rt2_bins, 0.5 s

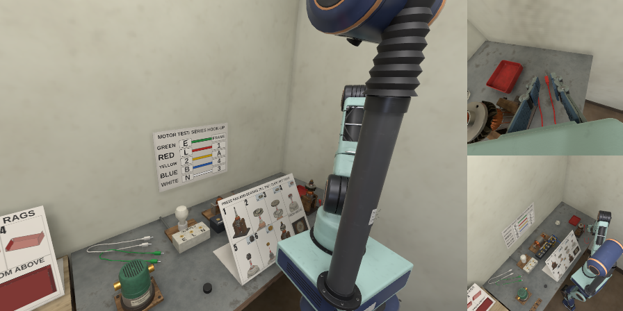R 384 -445 95, 51 -54 -67, -73 -69 0, 29. Base. Camera -271 501 671, 84 -43 -34, -45 -89 2

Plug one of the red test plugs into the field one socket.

0 138 120 99 125 127 128 201 128 128 128
